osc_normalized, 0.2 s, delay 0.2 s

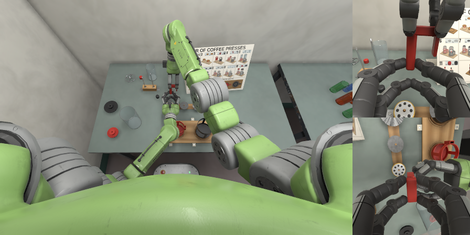R 557 16 243, -26 3 -97, -97 2 26, 14, tips 19 -14 147, 18 16 147, -18 16 147, -18 -14 147. L 536 31 173, 98 0 -21, 0 -100 0, 7, tips 18 10 146, 18 -13 146, -18 -5 145, -18 4 145. Base. Head 0 66. Camera 93 1 852, 40 0 -91, 0 -100 0

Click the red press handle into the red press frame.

[0.000, 0.000, 0.000, 0.000, 0.000, 0.000, 1.00, -0.001, 0.100, -0.100, 0.000, -0.129, -0.154, 0.000, -0.123, -0.163, 0.000, 0.123, -0.166, 0.000, 0.000, 0.000, 0.000, 0.000, 0.000, 1.00, 0.000, 0.000, 0.000, 0.000, 0.000, 0.000, 0.000, 0.000, 0.000, 0.000, 0.000, 0.000, 0.000, 0.000, 0.000, 0.000, 0.000]
